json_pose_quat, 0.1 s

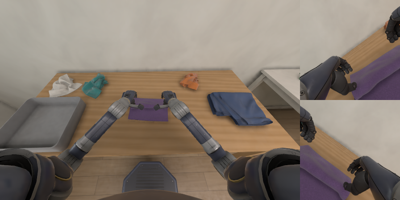R 533 -96 881, 35 10 -93, 93 6 35, 35, tips 15 22 124, 21 72 126, 4 72 126, -13 71 121, -27 73 110. L 537 106 881, 35 -10 -93, -93 7 -36, 35, tips 15 -21 125, 21 -71 125, 4 -71 125, -13 -72 122, -27 -74 109. Base. Head 0 52. Camera 108 0 1427, 62 0 -79, 0 -100 0
{"right": {"position": [0.533, -0.096, 0.881], "rotation": [0.094, 0.666, 0.723, 0.158], "gripper": 0.035, "thumb": [0.015, 0.022, 0.124], "index": [0.021, 0.072, 0.126], "middle": [0.004, 0.072, 0.126], "ring": [-0.013, 0.071, 0.121], "little": [-0.027, 0.073, 0.110]}, "left": {"position": [0.537, 0.106, 0.881], "rotation": [0.097, -0.662, 0.726, -0.159], "gripper": 0.035, "thumb": [0.015, -0.021, 0.125], "index": [0.021, -0.071, 0.125], "middle": [0.004, -0.071, 0.125], "ring": [-0.013, -0.072, 0.122], "little": [-0.027, -0.074, 0.109]}, "base": [0.000, 0.000, 0.000], "head": [-0.002, 0.902]}

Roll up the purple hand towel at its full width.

{"right": {"position": [0.548, -0.096, 0.889], "rotation": [0.057, 0.670, 0.731, 0.118], "gripper": 0.037, "thumb": [0.015, 0.021, 0.124], "index": [0.021, 0.073, 0.126], "middle": [0.004, 0.073, 0.126], "ring": [-0.013, 0.074, 0.121], "little": [-0.027, 0.076, 0.109]}, "left": {"position": [0.551, 0.106, 0.889], "rotation": [0.057, -0.667, 0.734, -0.117], "gripper": 0.039, "thumb": [0.015, -0.020, 0.125], "index": [0.021, -0.074, 0.125], "middle": [0.004, -0.074, 0.125], "ring": [-0.013, -0.075, 0.122], "little": [-0.027, -0.076, 0.109]}, "head": [0.000, 0.902]}
